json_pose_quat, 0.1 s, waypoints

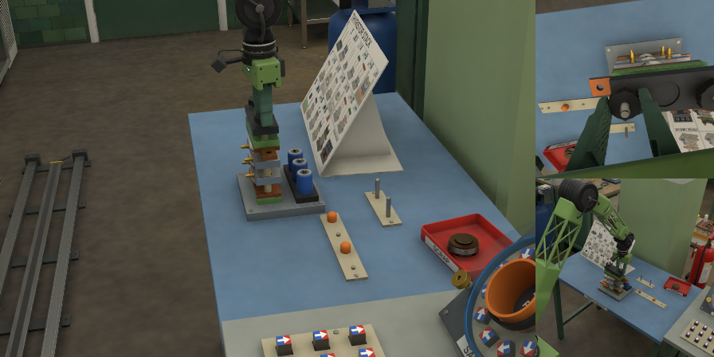R 769 -31 200, 0 0 -100, -14 99 0, 35. Base. Camera 592 -1401 793, 12 88 -46, 99 -16 -5
{"arm": {"position": [0.769, -0.031, 0.200], "rotation": [0.001, -0.070, 0.998, 0.000], "gripper": 0.035}, "base": [0.000, 0.000, 0.000]}

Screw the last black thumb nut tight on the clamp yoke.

{"arm": {"position": [0.769, -0.030, 0.200], "rotation": [0.001, -0.078, 0.997, 0.000], "gripper": 0.000}, "base": [0.000, -0.001, 0.000]}
